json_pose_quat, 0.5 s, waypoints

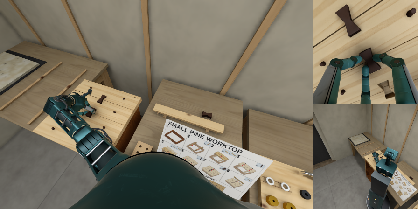R 551 380 111, 19 -13 -97, -98 -11 -17, 28, tips 0 -21 152, 25 14 152, -15 9 151. Base. Camera 102 -4 776, 58 -3 -82, -6 -100 0
{"arm": {"position": [0.551, 0.380, 0.111], "rotation": [0.016, -0.736, 0.667, -0.113], "gripper": 0.028, "thumb": [0.000, -0.021, 0.152], "index": [0.025, 0.014, 0.152], "middle": [-0.015, 0.009, 0.151]}, "base": [0.000, 0.000, 0.000]}

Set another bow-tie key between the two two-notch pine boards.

{"arm": {"gripper": 0.057, "thumb": [0.000, -0.034, 0.152], "index": [0.029, 0.017, 0.152], "middle": [-0.037, 0.022, 0.153]}}
